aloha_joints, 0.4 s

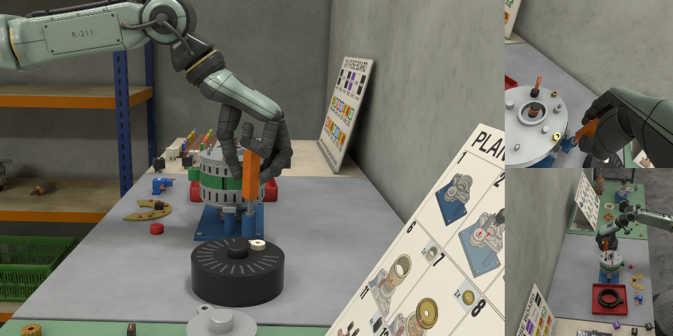R joints 32 11 88 3 -63 -4, 585 -287 130, 0 0 -100, 88 -48 0, 23, tips 19 35 149, 31 75 150, 8 78 149, -14 52 68. Torso joints 817. Base. Camera 237 -950 323, 45 86 -25, 89 -46 2
[0.565, 0.197, 1.540, 0.048, -1.094, -0.074, 0.20, 0.019, 0.035, 0.149, 0.031, 0.075, 0.150, 0.008, 0.078, 0.149, -0.014, 0.052, 0.068, 0.817, 0.000, 0.000, 0.000]

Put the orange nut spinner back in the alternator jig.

[0.565, 0.197, 1.541, 0.048, -1.094, -0.075, 0.36, 0.019, 0.026, 0.148, 0.031, 0.086, 0.150, 0.008, 0.087, 0.149, -0.013, 0.049, 0.076, 0.817, 0.000, 0.000, 0.000]
